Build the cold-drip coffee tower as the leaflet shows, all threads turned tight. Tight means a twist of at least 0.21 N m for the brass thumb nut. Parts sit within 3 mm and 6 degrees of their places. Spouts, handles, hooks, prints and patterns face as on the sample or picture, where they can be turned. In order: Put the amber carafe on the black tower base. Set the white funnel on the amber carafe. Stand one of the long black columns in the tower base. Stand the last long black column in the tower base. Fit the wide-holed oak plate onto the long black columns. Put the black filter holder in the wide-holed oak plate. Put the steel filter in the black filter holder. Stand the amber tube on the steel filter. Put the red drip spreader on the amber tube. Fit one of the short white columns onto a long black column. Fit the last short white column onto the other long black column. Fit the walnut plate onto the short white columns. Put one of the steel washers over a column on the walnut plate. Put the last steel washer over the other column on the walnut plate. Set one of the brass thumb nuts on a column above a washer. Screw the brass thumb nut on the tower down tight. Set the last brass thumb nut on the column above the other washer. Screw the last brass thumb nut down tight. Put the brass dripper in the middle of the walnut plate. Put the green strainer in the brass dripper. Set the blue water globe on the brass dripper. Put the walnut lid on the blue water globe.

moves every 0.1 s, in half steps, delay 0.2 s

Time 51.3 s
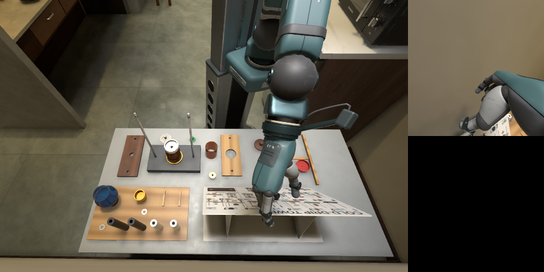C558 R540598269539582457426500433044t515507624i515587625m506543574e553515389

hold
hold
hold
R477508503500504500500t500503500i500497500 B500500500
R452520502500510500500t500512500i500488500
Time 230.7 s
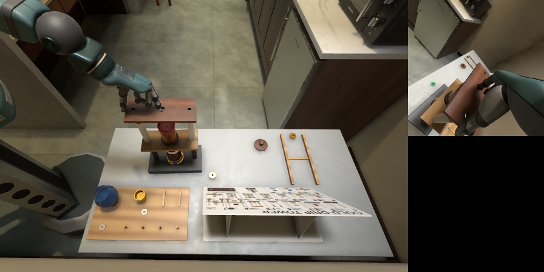C558 R457608339496599487600504502061t515495625i516595627m507545563e347526355

hold
hold
R501500501
hold
R501502501
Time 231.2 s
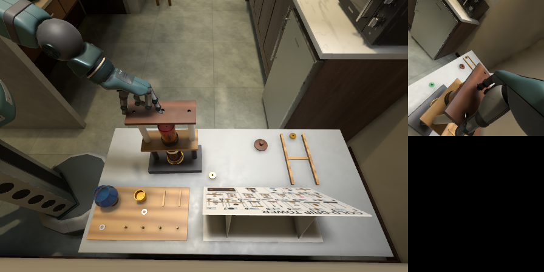C558 R456610339498599487600502501061t515495625i516595627m507545563e347525355

R500506500
R500508500
R500508500
R500508500t502525502i500474501
R500508500
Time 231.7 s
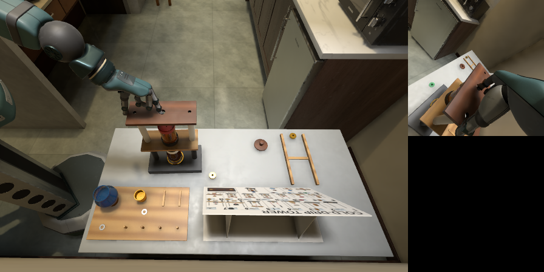C558 R457612339498599487600502501061t515495625i516595627m507545563e348526355

hold
hold
hold
R499508501
R499518501
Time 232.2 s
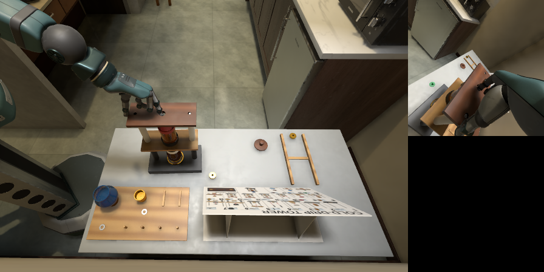C558 R457613339498599487600502501061t516494625i515594627m507545563e348526355

R500524500
R500522500
R499518499
R497516500
R499512499500500500500
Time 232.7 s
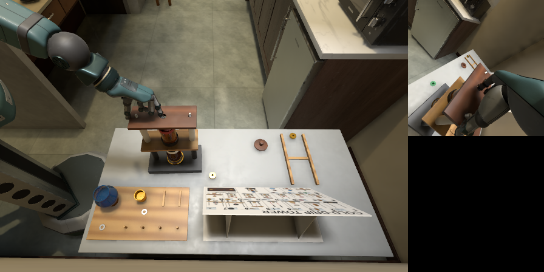C558 R457617339499599487600502501061t516494625i515594627m507545563e349527355

hold
R499504499
hold
R500500500500500500500
hold
Rt501527503i502476502
